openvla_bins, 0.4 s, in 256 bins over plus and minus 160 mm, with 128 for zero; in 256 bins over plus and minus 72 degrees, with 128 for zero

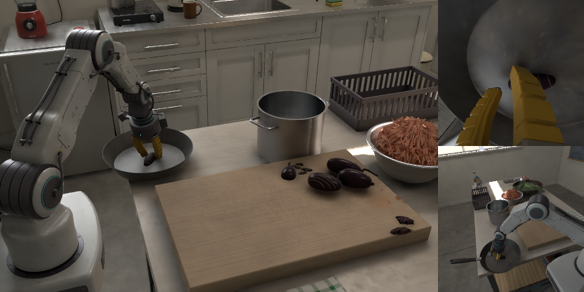R -211 19 1439, 9 69 72, -26 71 -65, 32. Camera 763, -1 -86 -51

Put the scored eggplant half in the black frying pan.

128 128 128 128 128 128 130
